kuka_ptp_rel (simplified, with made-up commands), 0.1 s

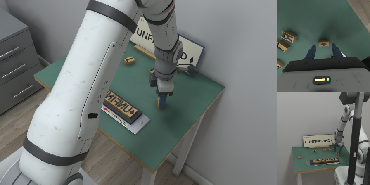R joints -10 40 111 0 29 54, 552 88 46, 1 0 -100, -68 -73 0, 54. Torso joints 569. Camera 36 -217 745, 52 41 -75, 66 -75 5

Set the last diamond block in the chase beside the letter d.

PTP_REL {A1 -0.01, A2 0.53, A3 0.05, A4 -0.02, A5 -0.65, A6 -0.25}
